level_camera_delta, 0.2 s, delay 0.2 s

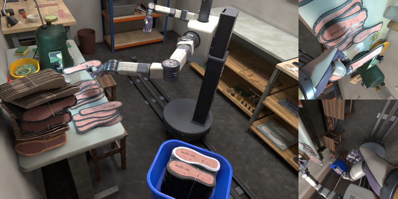R 18 793 1840, -4 -2 -100, -14 99 -2, 46, tips 15 16 125, 21 77 126, 4 77 126, -13 78 122, -27 80 109. L -329 791 1192, -76 -8 65, 14 -99 4, 0, tips 15 -36 124, 22 -51 126, 4 -51 124, -12 -48 122, -28 -49 110. Base. Camera 1706, 4 65 76, 100 -6 0

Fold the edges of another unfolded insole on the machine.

R502499499500501500499t500500500i500500500m500500500r500500499l500500500 L567496575500525500500t500488496i499508497m500500500r500502499l500499500 B500500500
